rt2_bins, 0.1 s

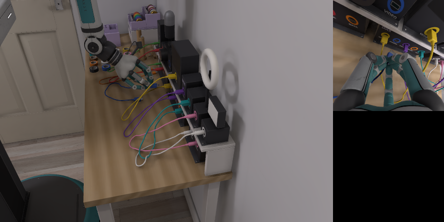R 603 80 88, 71 -18 -68, -45 -87 -23, 10, tips 0 -13 145, 11 -4 143, 7 10 144, -6 11 144, -11 -5 144. Base. Camera 470 -896 682, 16 78 -60, 98 -22 -2

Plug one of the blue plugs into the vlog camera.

0 134 121 124 128 128 141 255 128 128 128 128 128 128 128 128 128 128 128 128 128 128 128 128 128 128
